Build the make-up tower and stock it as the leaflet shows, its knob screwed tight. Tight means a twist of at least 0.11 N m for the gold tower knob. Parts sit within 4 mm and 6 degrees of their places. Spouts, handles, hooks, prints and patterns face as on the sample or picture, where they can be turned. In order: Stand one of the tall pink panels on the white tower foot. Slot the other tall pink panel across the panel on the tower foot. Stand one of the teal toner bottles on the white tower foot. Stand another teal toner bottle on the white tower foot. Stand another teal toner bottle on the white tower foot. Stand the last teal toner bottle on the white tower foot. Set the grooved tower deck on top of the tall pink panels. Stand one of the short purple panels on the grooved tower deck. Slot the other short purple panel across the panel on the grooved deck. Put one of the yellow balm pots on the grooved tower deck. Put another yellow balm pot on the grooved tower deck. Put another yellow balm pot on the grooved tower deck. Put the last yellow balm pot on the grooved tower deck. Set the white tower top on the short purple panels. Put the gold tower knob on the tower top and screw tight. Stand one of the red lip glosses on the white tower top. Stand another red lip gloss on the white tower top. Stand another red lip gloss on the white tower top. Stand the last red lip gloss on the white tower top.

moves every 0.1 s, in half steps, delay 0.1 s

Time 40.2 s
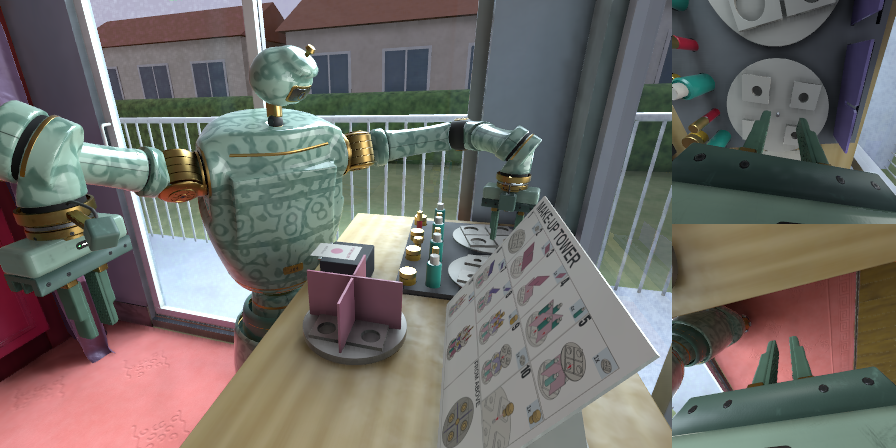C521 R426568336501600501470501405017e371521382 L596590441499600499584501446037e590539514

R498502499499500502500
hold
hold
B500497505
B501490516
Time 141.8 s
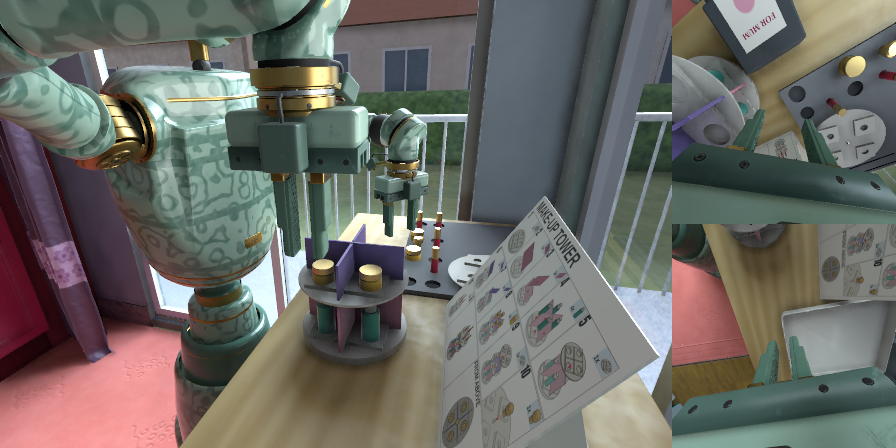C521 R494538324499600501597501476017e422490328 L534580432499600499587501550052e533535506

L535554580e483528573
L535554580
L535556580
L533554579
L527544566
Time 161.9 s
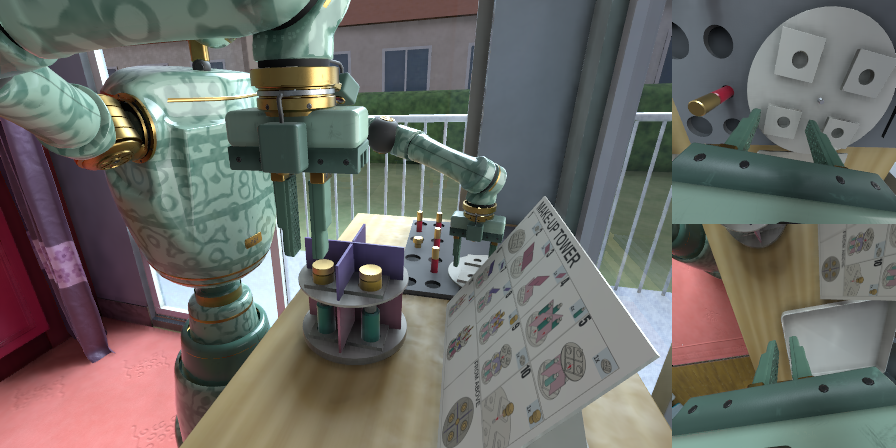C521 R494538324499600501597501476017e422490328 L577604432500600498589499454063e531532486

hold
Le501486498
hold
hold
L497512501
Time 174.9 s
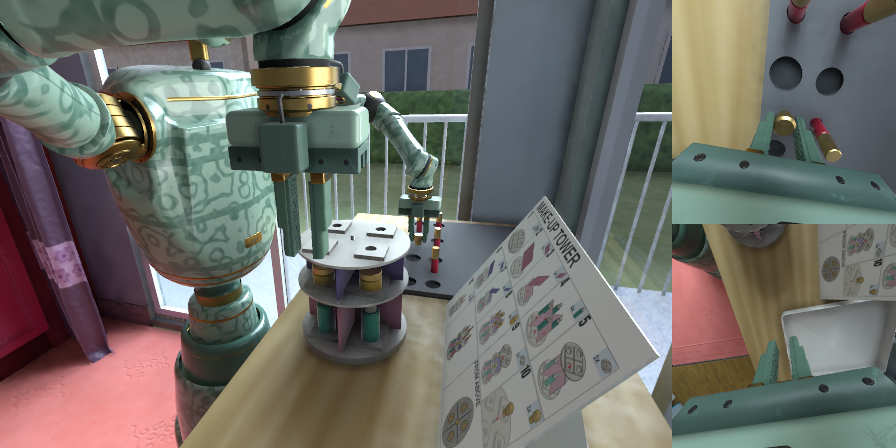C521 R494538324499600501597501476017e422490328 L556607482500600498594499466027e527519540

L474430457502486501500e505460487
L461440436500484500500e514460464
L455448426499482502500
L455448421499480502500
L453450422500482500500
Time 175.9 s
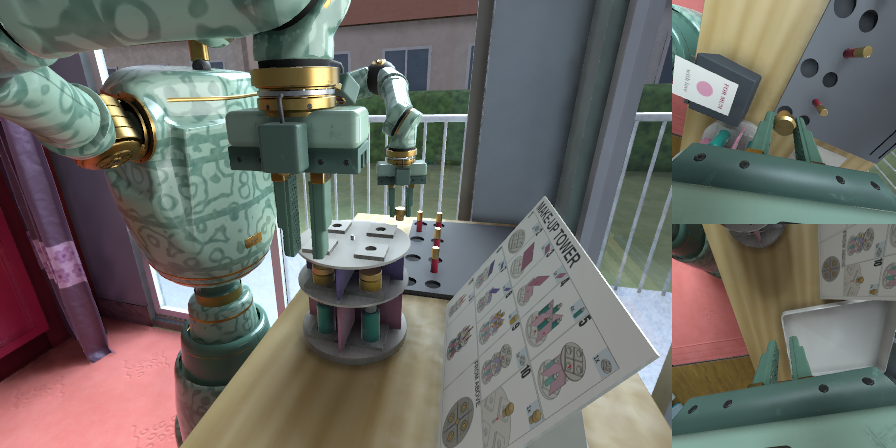C521 R494538324499600501597501476017e422490328 L534573445500600500600500499027e531495513

L454448423500480500500e483446421
L454450423499482502500e479454424
L454450423499482502500
L454448423500482500500
L454450423500482500500
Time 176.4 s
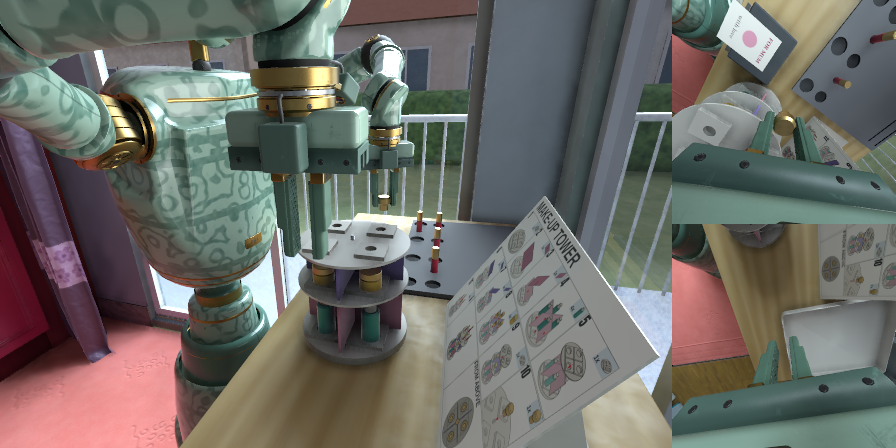C521 R494538324499600501597501476017e422490328 L522560426500600500599500516027e527485495

L453452422497482501500
L452462419497482501500
L454482420500482500500
L461524436500482500500
L472560456498484499500
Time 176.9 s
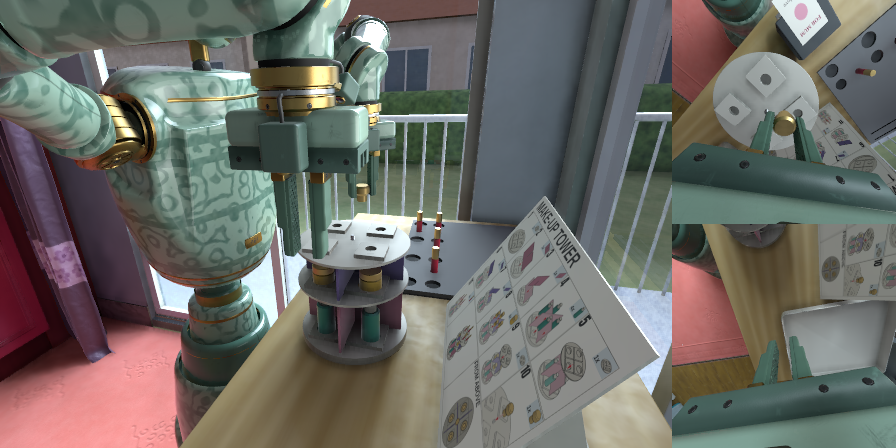C521 R494538324499600501597501476017e422490328 L508550402500600501594500535027e515479470

L487562479498488499500e494520471
L497546494497492501500e497512485
L500524500e502506497
L501510503500500500500
hold
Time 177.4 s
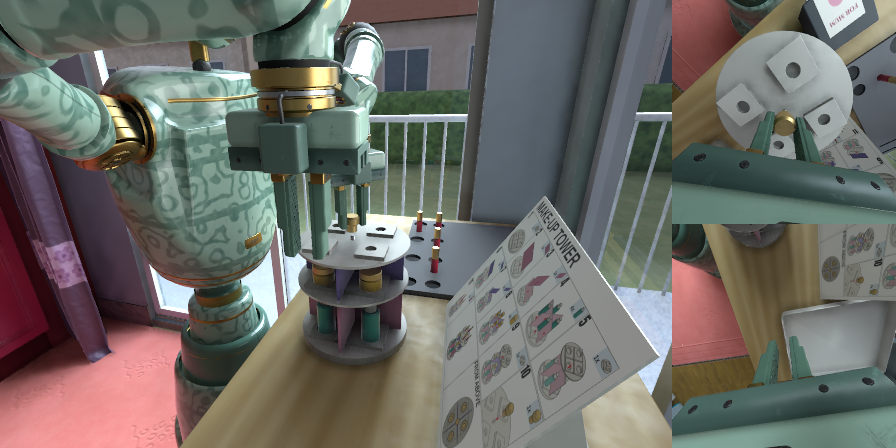C521 R494538324499600501597501476017e422490328 L505561397500600500590500543027e514483465

hold
L499502502
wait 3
L499502502
hold
hold
L499504502
L500510500
L500512500
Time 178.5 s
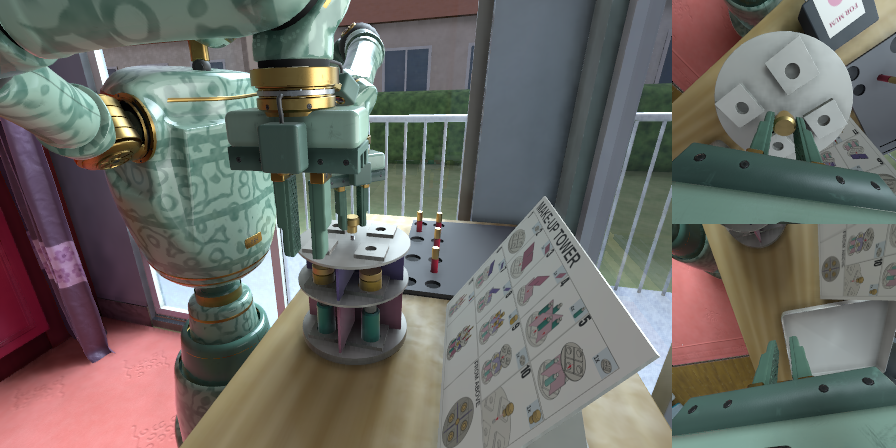C521 R494538324499600501597501476017e422490328 L505561398500600500591500542027e514483465

L499512502
L499514502
L499512502
L499508502
hold
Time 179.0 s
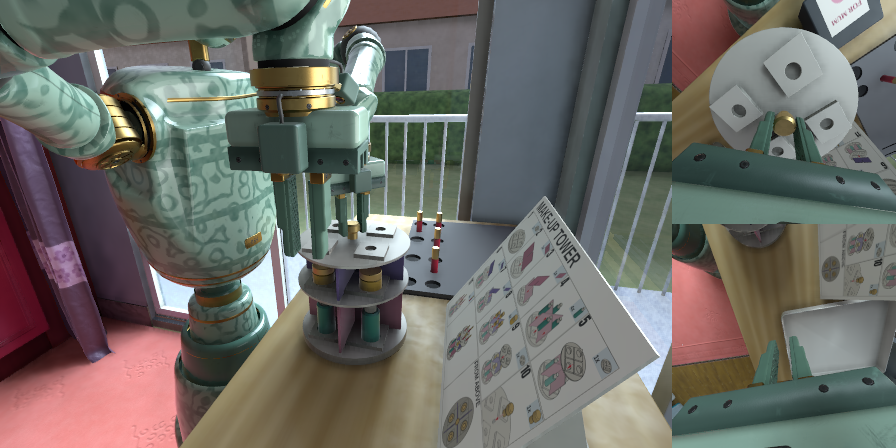C521 R494538324499600501597501476017e422490328 L505564398500600501591500542027e515485465

hold
L498504499500544500500
L498504499500588500500
L500504500499600502500
L499504502500602500500
L497504501500604500500e518532508
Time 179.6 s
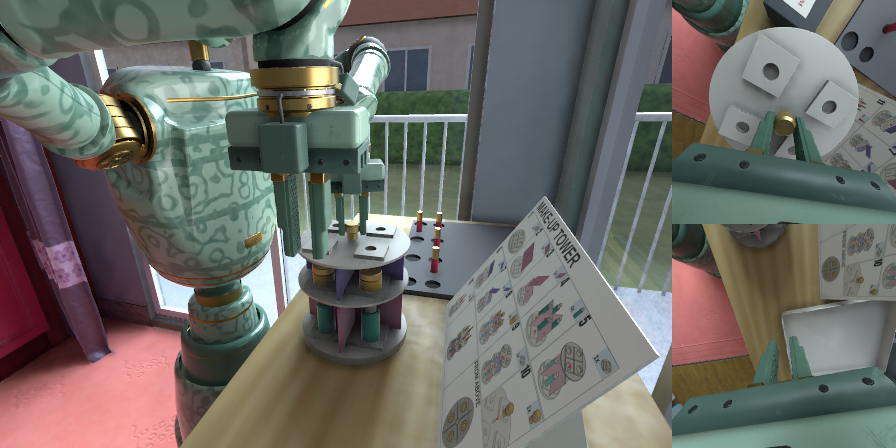C521 R494538324499600501597501476017e422490328 L505564398500600500598500482027e520493467

L497504501499604502500
L500504500500604500500
L500504500500602500500
L500504500500602500500
L499504502500604500500
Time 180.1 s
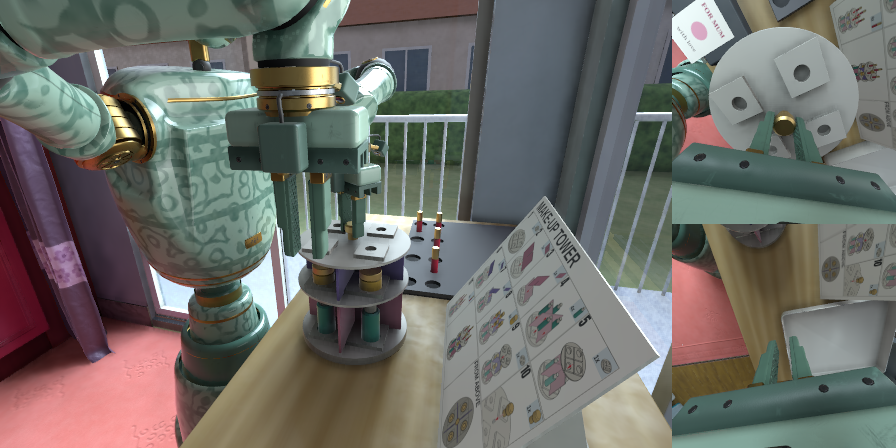C521 R494538324499600501597501476017e422490328 L505564398500600500539500408027e524504468

L497504501499604502500
L497504501500602500500
L500504500500602500500
L500504500500602500500
L499504502500602500500
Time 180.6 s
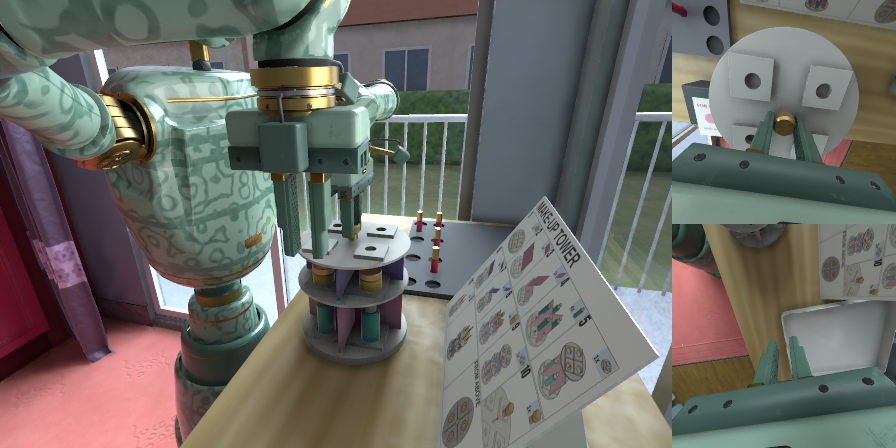C521 R494538324499600501597501476017e422490328 L505564398499600500444499417027e525515468

L497504501500602500500
L498504499500602500500
L500504500500602500500
L500504500500602500500
L500504500500594500500
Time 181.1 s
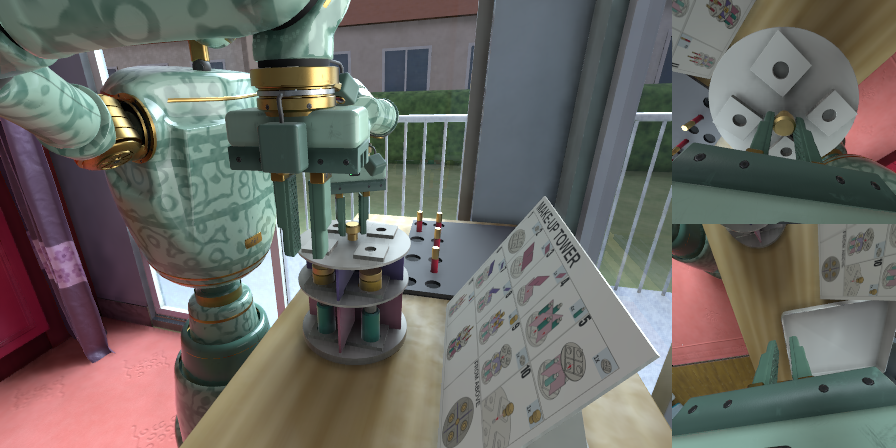C521 R494538324499600501597501476017e422490328 L505564398499600500400499501027e524525467

L498504499500558500500
L497504501500520500500
hold
hold
L497504501500500500511
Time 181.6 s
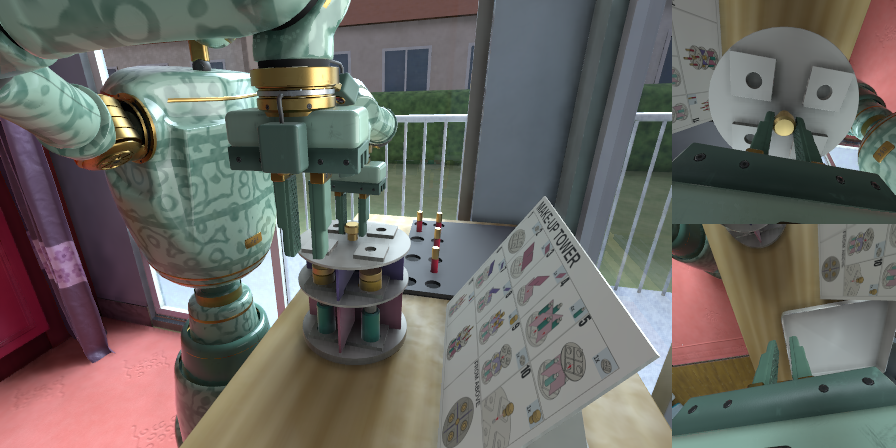C521 R494538324499600501597501476017e422490328 L505564397499600500407499537027e523527466

hold
hold
hold
L499500502500490500500
L500500500500476500500
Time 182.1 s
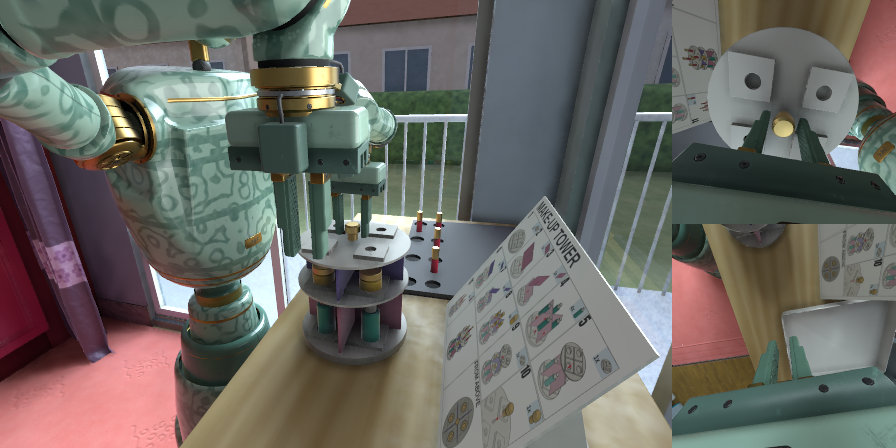C521 R494538324499600501597501476017e422490328 L505564397499600500406499534038e524527466

L498500499500452500500
L498500499500422500500
L499500502500404500500
L501500503500398500500
L499502502500398500500
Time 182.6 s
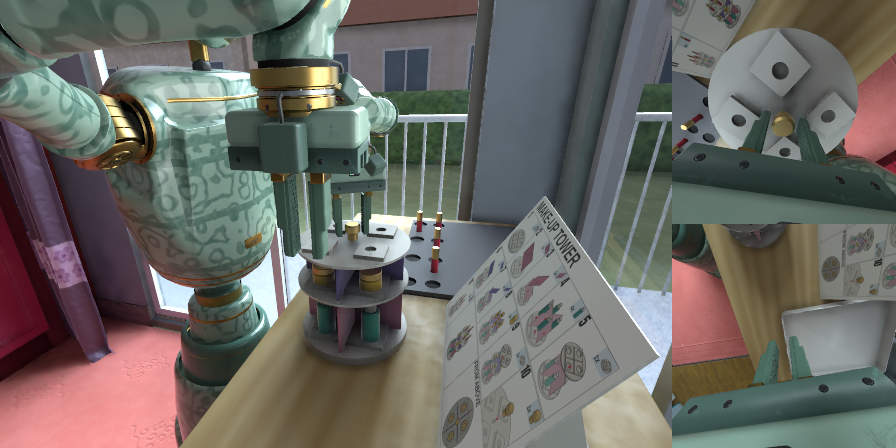C521 R494538324499600501597501476017e422490328 L505564397499600500408499462038e525519467

L500502500500398500500
L500500500500400500500
L500500500500400500500
L499502502500398500500
L497502501500398500500
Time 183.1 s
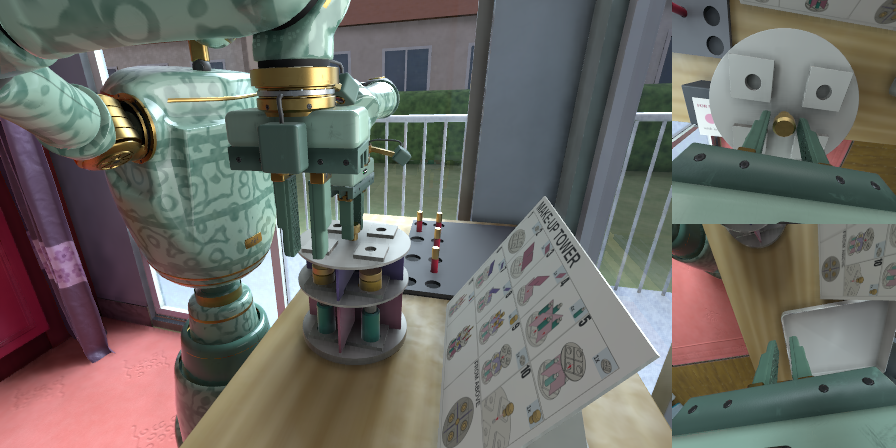C521 R494538324499600501597501476017e422490328 L505564397499600500471500404038e525510468

L499500502500398500500
L499500502500398500500
L499502502500400500500
L500502500500400500500
L500500500500398500500
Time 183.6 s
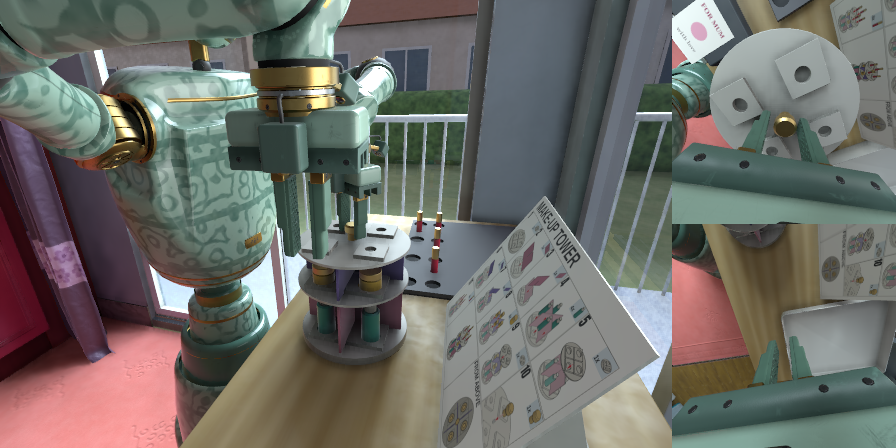C521 R494538324499600501597501476017e422490328 L505565398500600500563500423038e523500468

L499500502500398500500
L497502501500400500500
L499502502500400500500e476454493
L499500502500422500500
L498500499500464500500
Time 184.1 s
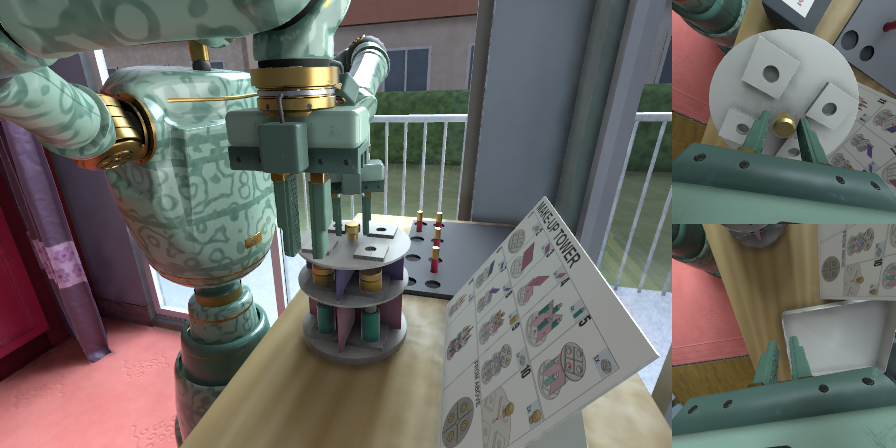C521 R494538324499600501597501476017e422490328 L505565398500600500599500513038e517488466

L500502500499492502500
hold
L499502502500500500487
hold
hold
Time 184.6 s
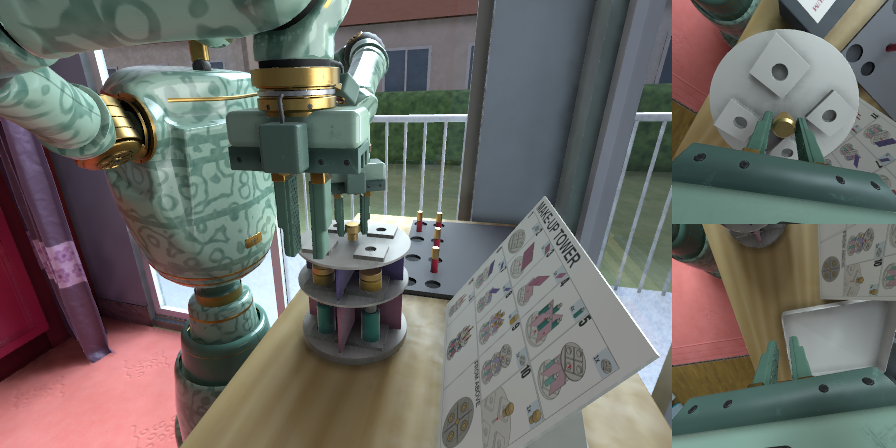C521 R494538324499600501597501476017e422490328 L505565398500600500599500517027e517487466

L499500502500502500497
hold
hold
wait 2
L500500500
hold
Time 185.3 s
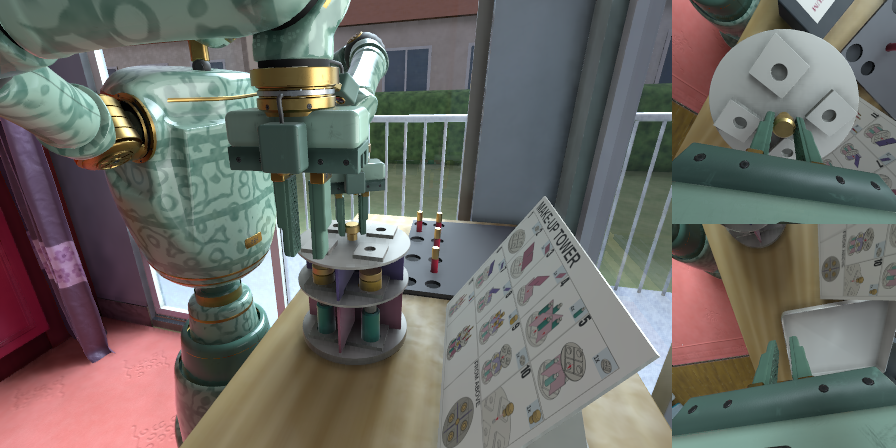C521 R494538324499600501597501476017e422490328 L505565398500600500599500516027e517488466

hold
hold
L498500499500540500500
L500500500500582500500
L502500501500596500500
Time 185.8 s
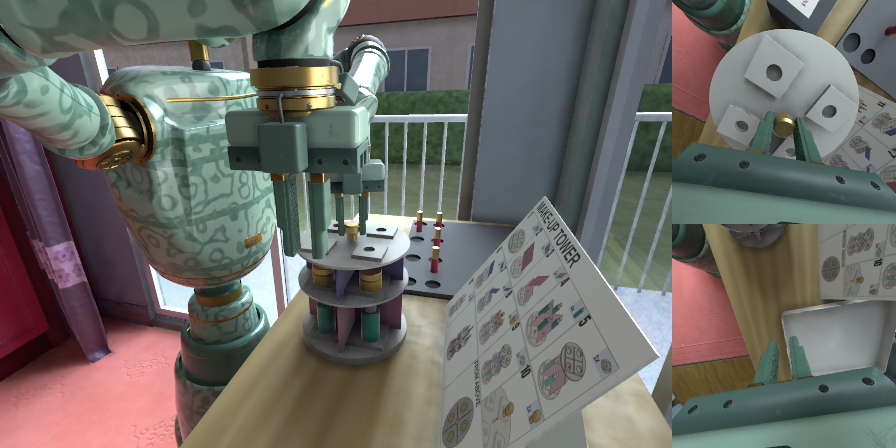C521 R494538324499600501597501476017e422490328 L505564397499600500599501485027e519491466

L499500502500596500500
L499500502500596500500
L500502500498596499500
L500502500498596499500
L498502499500596500500
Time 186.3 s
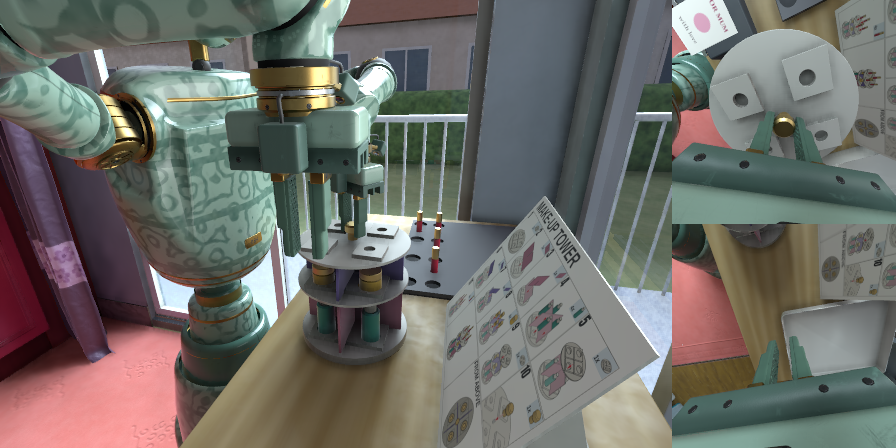C521 R494538324499600501597501476017e422490328 L505564397499600500555500417027e523500468

L498500499500596500500
L498500499500596500500
L498502499500594500500
L498502499500594500500
L498502499500596500500
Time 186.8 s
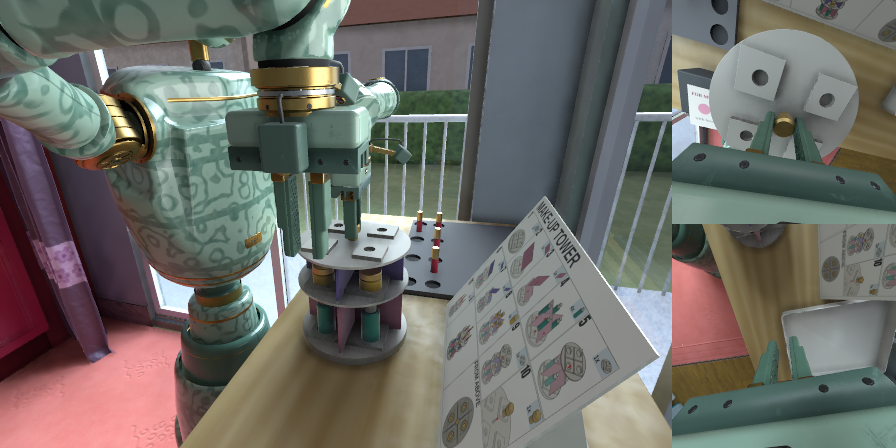C521 R494538324499600501597501476017e422490328 L505564397499600500458500409027e525513467

L497500501500596500500
L497500501498596499500
L497502501498596499500
L497502501500596500500
L497500501500596500500
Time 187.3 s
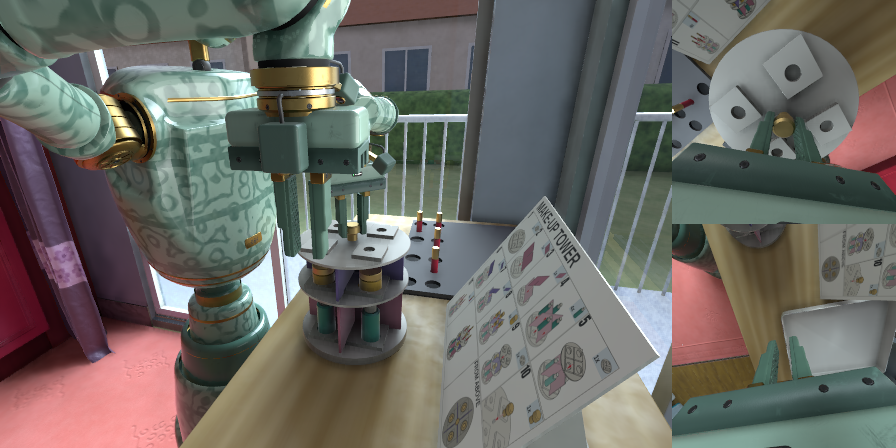C521 R494538324499600501597501476017e422490328 L505564397499600500402499480027e524522466

L497500501500596500500
L497502501500588500500
L497502501500554500500
L500500500500518500500
hold
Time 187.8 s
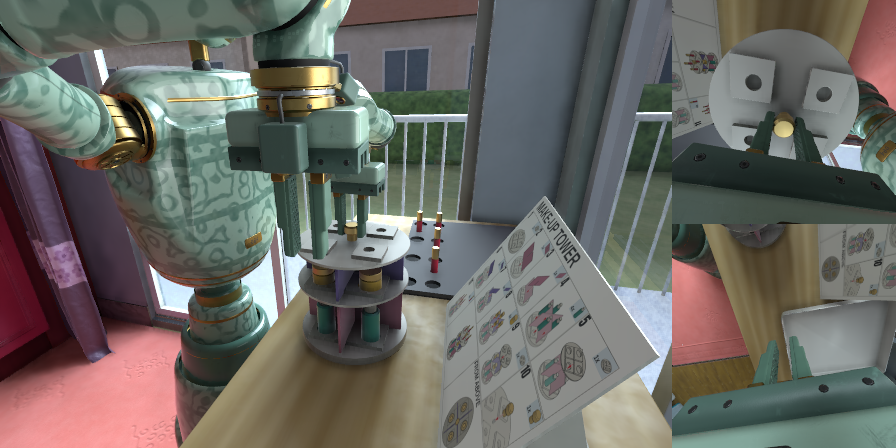C521 R494538324499600501597501476017e422490328 L505564397499600500409499541027e523528465

L499500502
L499500502500500500511
hold
hold
hold
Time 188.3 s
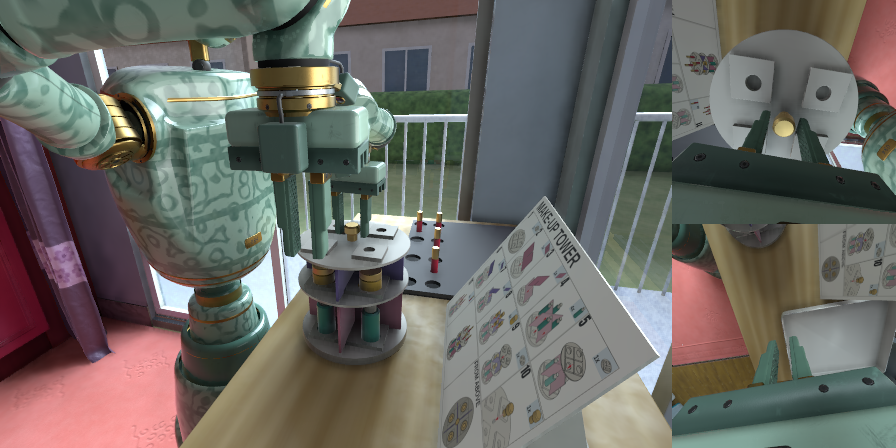C521 R494538324499600501597501476017e422490328 L505564397499600500409499541038e523528465

L499502502500496500500
L499502502500484500500
L500502504500466500500
L500502504500436500500
L499502502500412500500
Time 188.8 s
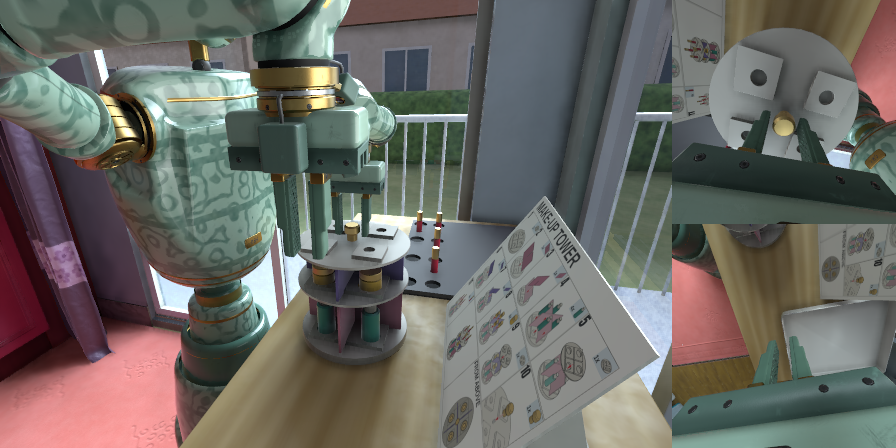C521 R494538324499600501597501476017e422490328 L505564397499600500401499513038e524525466

L498500499500402500500
L500500500500400500500
L499502502500398500500
L499502502500398500500
L499500502500398500500
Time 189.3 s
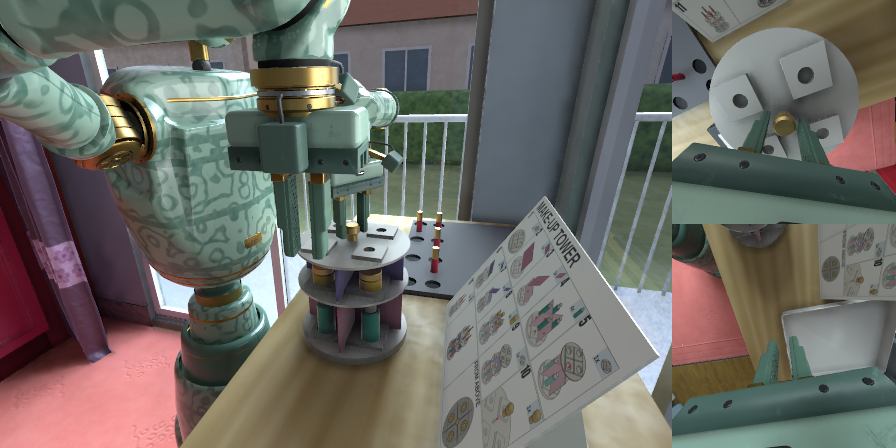C521 R494538324499600501597501476017e422490328 L505564397499600500433500426038e525514467

L500500500500398500500
L500500500500400500500
L499502502500400500500
L499502502500400500500
L499500502500400500500
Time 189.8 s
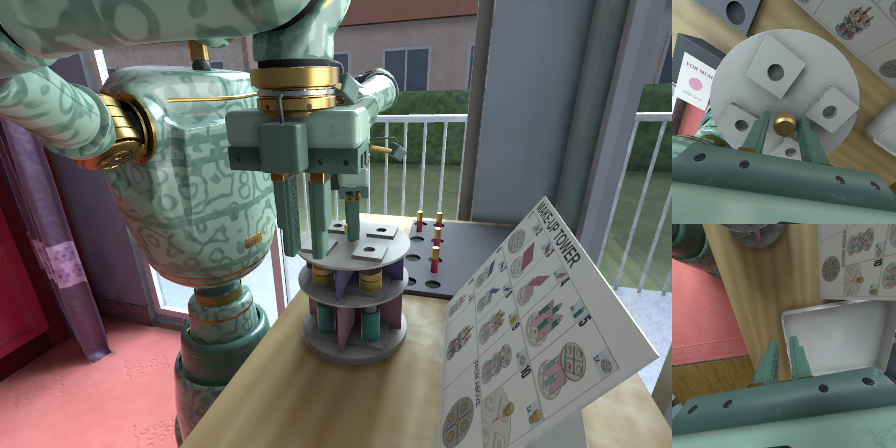C521 R494538324499600501597501476017e422490328 L505564397499600500524500403038e524504468

L499500502500398500500
L499502502500398500500
L497502501500400500500
L498500499500400500500
L498500499500398500500e477454492
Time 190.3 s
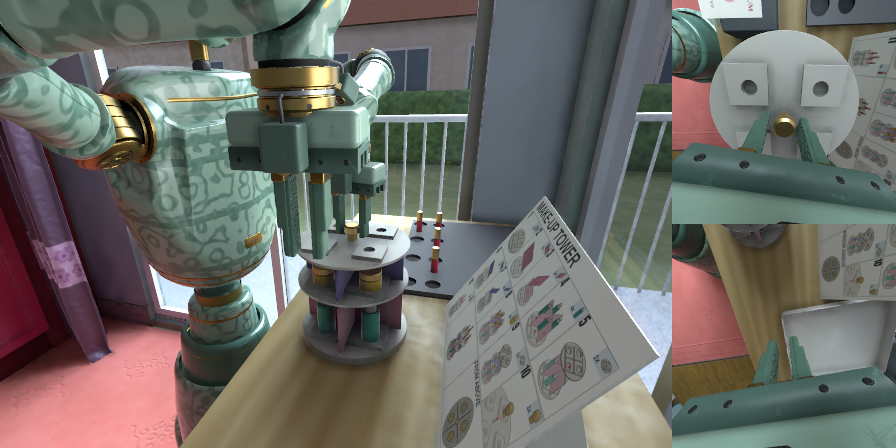C521 R494538324499600501597501476017e422490328 L505565397500600500590501457038e521496467

L499502502500398500500
L499502502500400500500
L499500502500408500500
L500500500500444500500
L500502500500480500500
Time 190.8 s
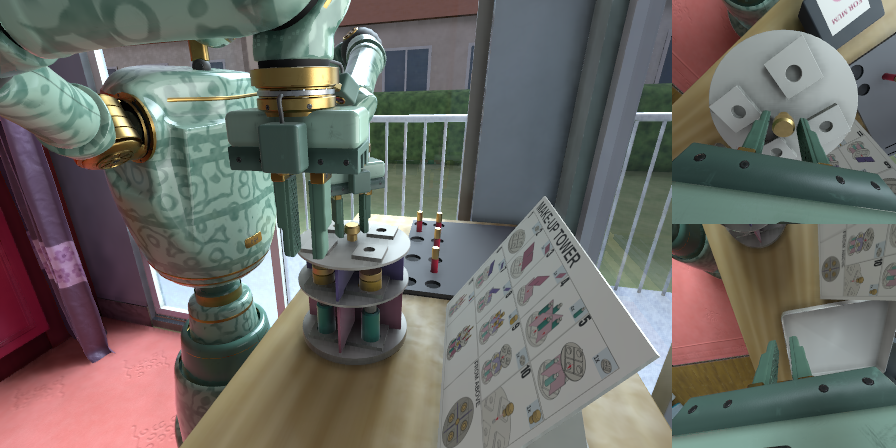C521 R494538324499600501597501476017e422490328 L505564397500600500588500547038e515485464

hold
L499502502500502500486
hold
L499502502500500500500
hold
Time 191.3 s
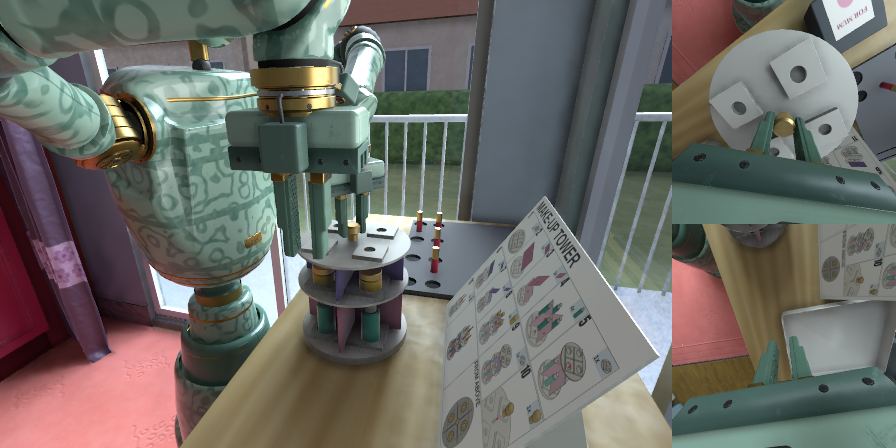C521 R494538324499600501597501476017e422490328 L505565397500600501587500549027e514485464

hold
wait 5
L499504502500544500500
L499504502500590500500
L501504503500604500500
L500504500500604500500
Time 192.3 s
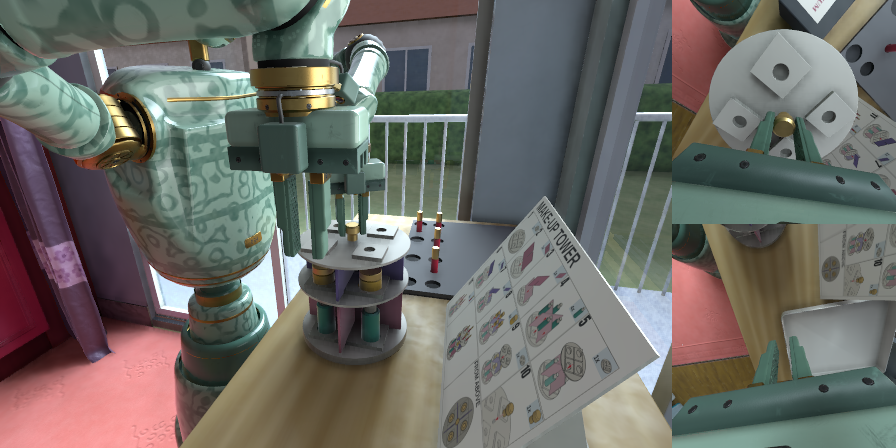C521 R494538324499600501597501476017e422490328 L505565397500600500600500507027e517488465

L500504500500606500500
L500504500500606500500
L500504500500604500500
L500502500500604500500
L500502500500604500500
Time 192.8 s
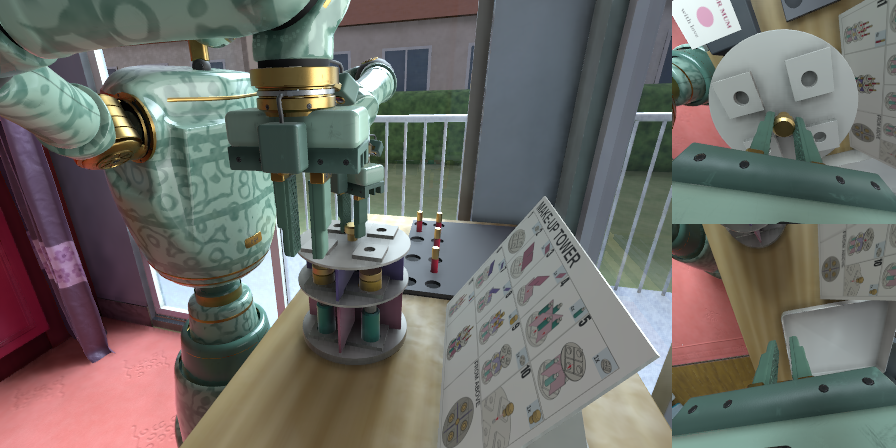C521 R494538324499600501597501476017e422490328 L505564397500600500551500414027e523503468

L500504500500604500500
L500504500500604500500
L498504499500604500500
L498504499500604500500
L498504499500604500500
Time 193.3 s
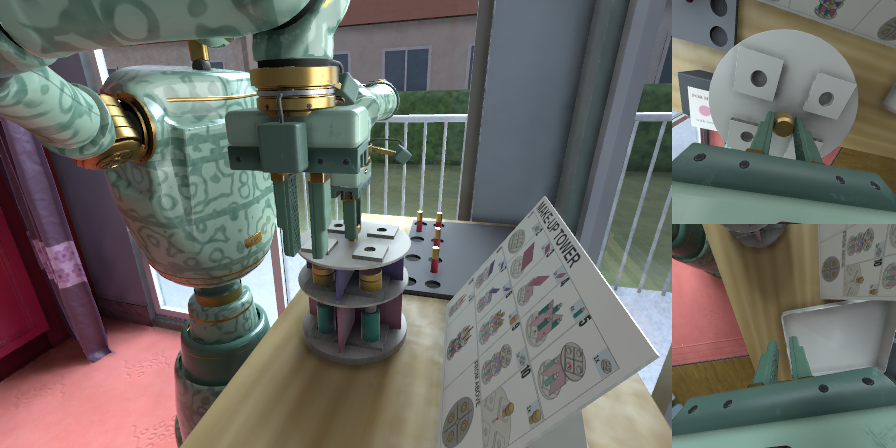C521 R494538324499600501597501476017e422490328 L505564397499600500454499411027e525514468

L498504499500604500500
L498504499500604500500
L497504498500602500500
L496504500500602500500
L497504501500604500500
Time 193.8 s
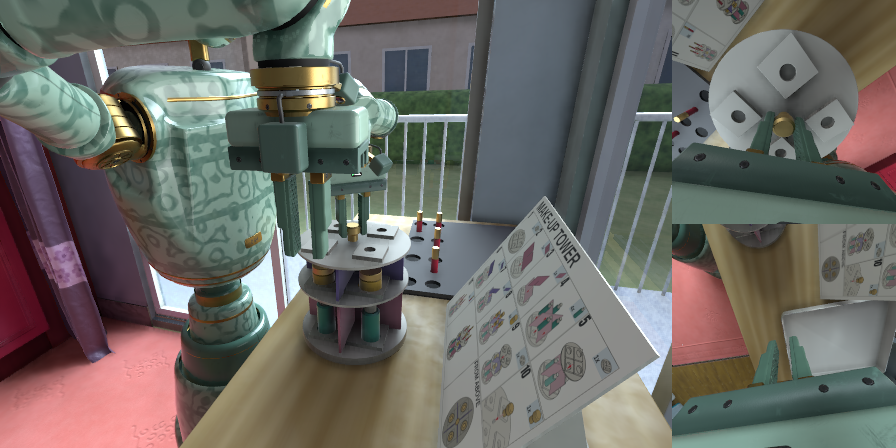C521 R494538324499600501597501476017e422490328 L505564397499600500401499490027e524524466

L497504501500598500500
L497504501500558500500
L497504501500520500500
hold
hold
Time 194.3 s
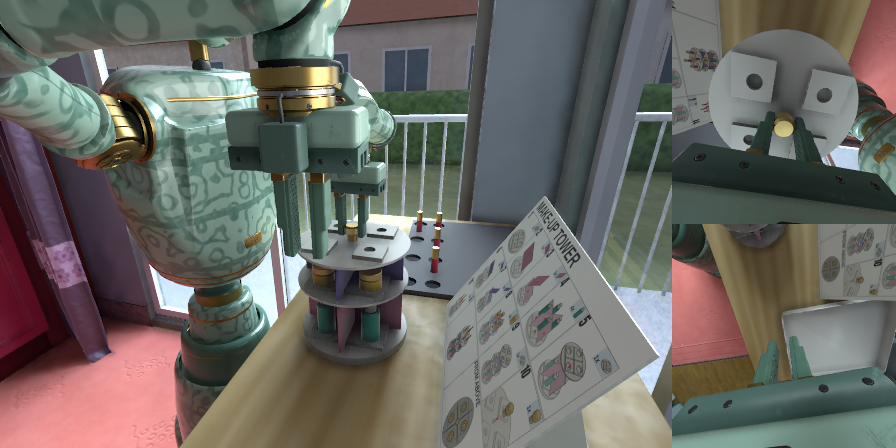C521 R494538324499600501597501476017e422490328 L505564397499600500407499537027e523528466

L497504501500498500511
hold
L500502500
hold
L499500502500496500500
L498502503500484500500
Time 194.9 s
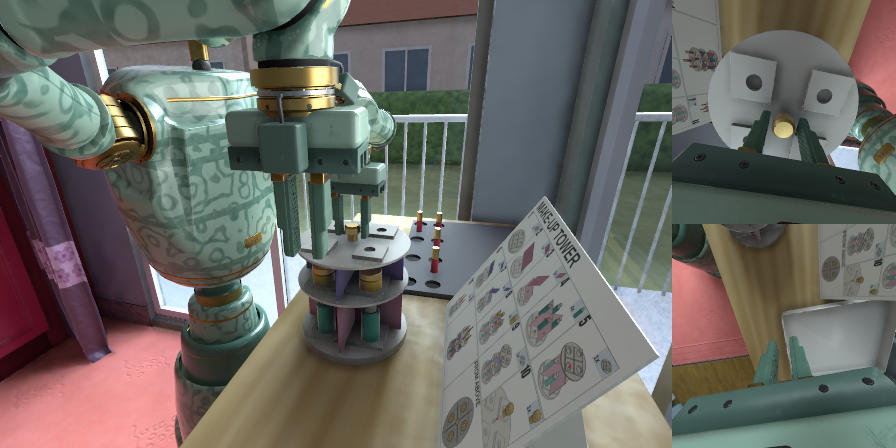C521 R494538324499600501597501476017e422490328 L505565397499600500407499536038e523528466

L500502504500466500500
L501502503500434500500
L499502502500406500500
L499500502500396500500
L499500502500394500500
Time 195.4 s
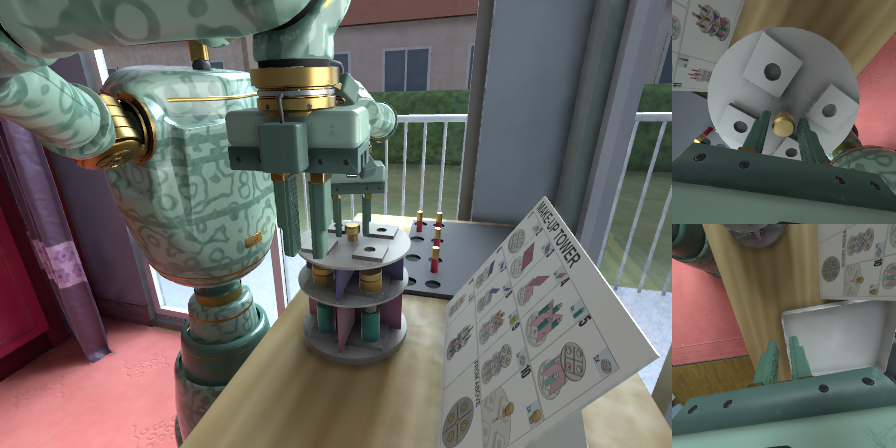C521 R494538324499600501597501476017e422490328 L505565397499600500402499478038e524521467

L500500500500394500500
L500502500500394500500
L497502501500394500500
L499500502500396500500
L500500500500396500500
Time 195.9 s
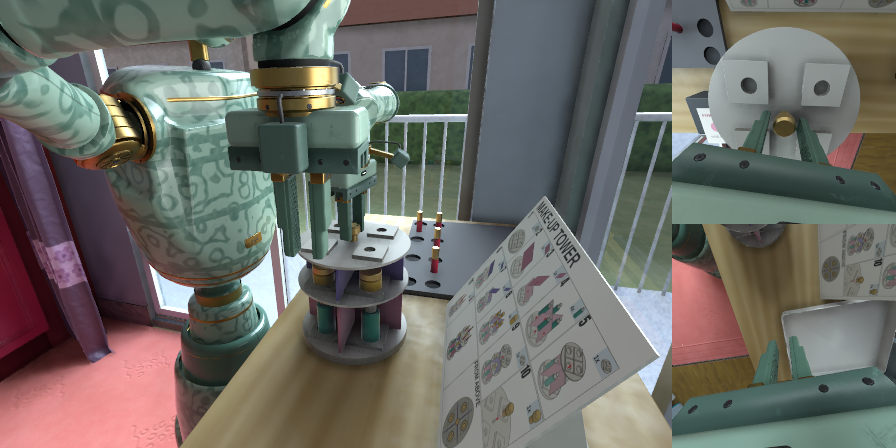C521 R494538324499600501597501476017e422490328 L505565397499600500468500405038e524510468

L500502500500394500500
L497502501500394500500
L499500502500394500500
L499500502500394500500
L499502502500394500500
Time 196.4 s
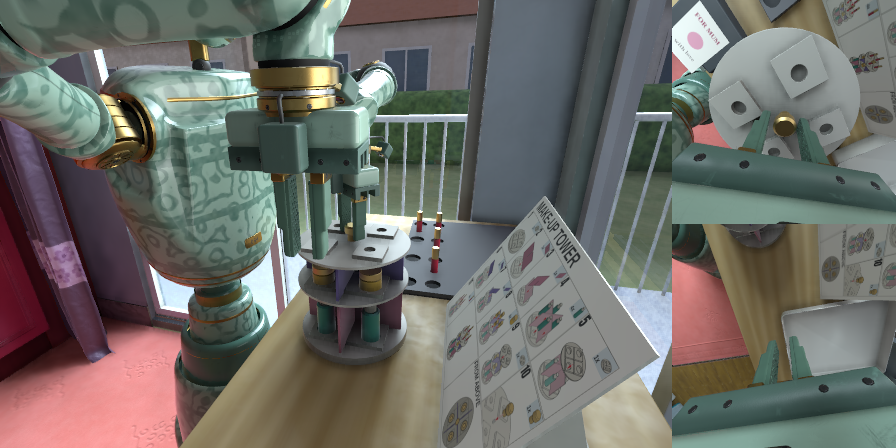C521 R494538324499600501597501476017e422490328 L505565397500600500565500424038e522499467

L497502501500394500500
L498500499500394500500
L500500500500394500500
L499502502500394500500
L499502502500394500500e473456494
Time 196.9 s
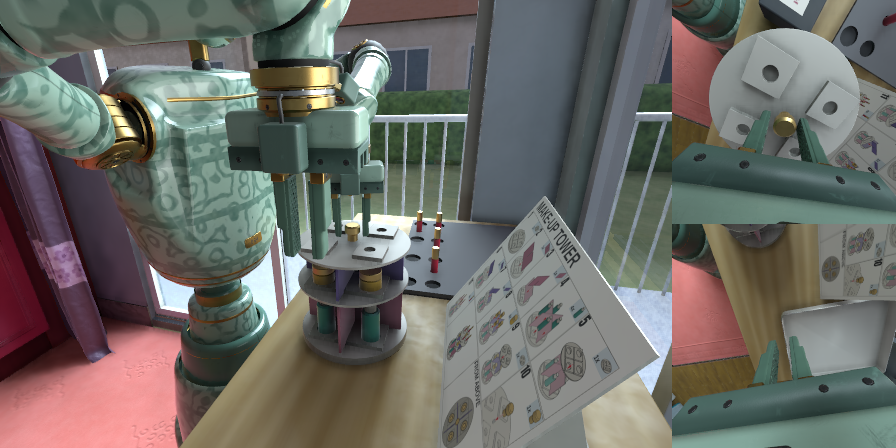C521 R494538324499600501597501476017e422490328 L505565397500600501599500516038e517489465

L499500502500394500500e480468495
L500500500500394500500e495490501
L500502500498402499500e504502505
L500502500498440499500
L499502502500480500500
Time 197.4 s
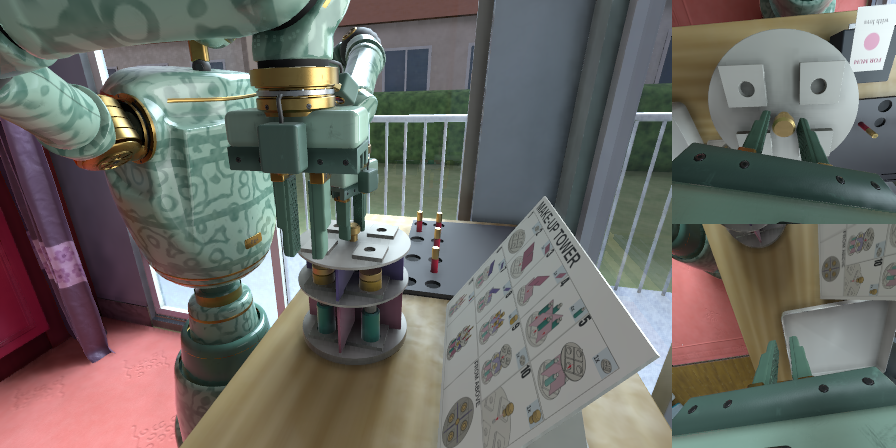C521 R494538324499600501597501476017e422490328 L505565397500600500549500587038e515485464

hold
L500502500500500500486
L500502500
hold
hold
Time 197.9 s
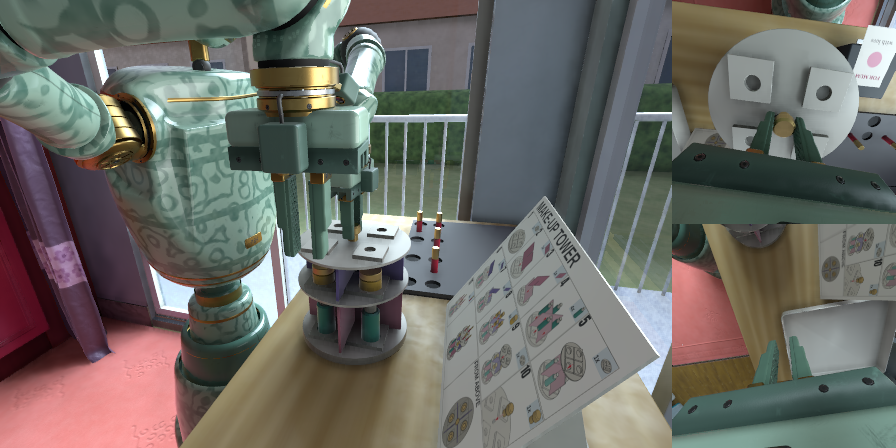C521 R494538324499600501597501476017e422490328 L505565397500600501540499591027e515485464

L499502502500500500496
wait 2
L499502502500540500500
L499502502500582500500
L499502502499594502500
L499502502500594500500
L500502500500594500500
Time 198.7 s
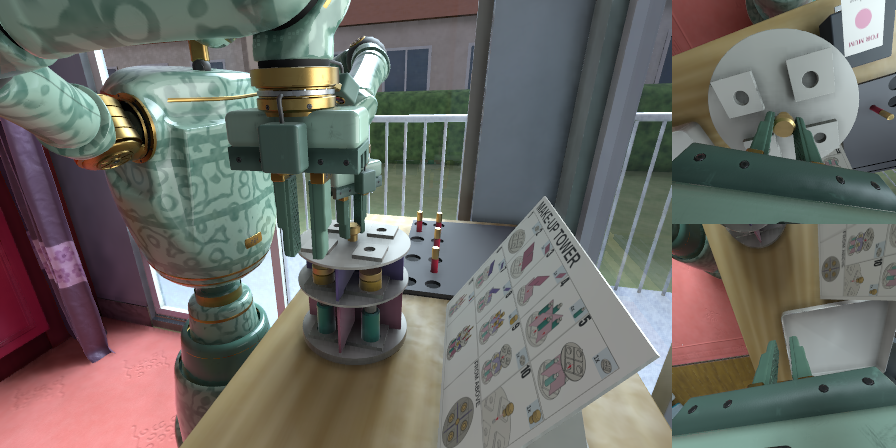C521 R494538324499600501597501476017e422490328 L505565397500600500579500561027e519491466

L500502500499594502500
L501502503500594500500
L499502502500594500500
L498502499500594500500
L500502500500594500500
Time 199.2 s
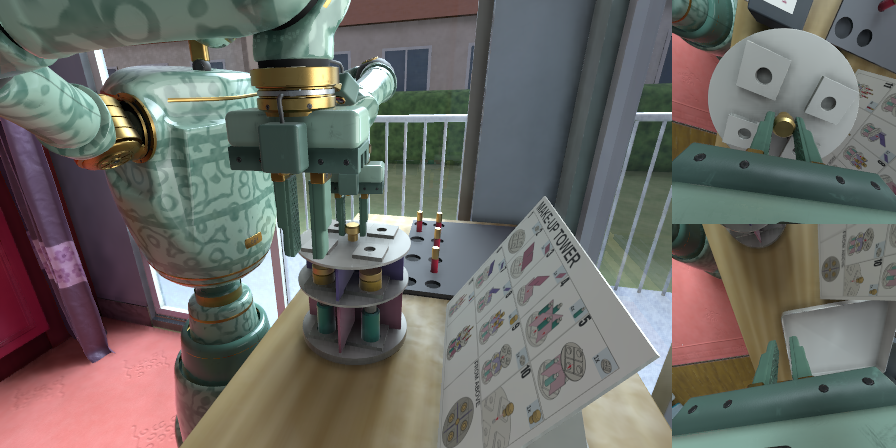C521 R494538324499600501597501476017e422490328 L505565398500600500597500475027e523501468

L500502500500594500500
L500502500500594500500
L499502502500594500500
L499502502500594500500
L498502499500594500500
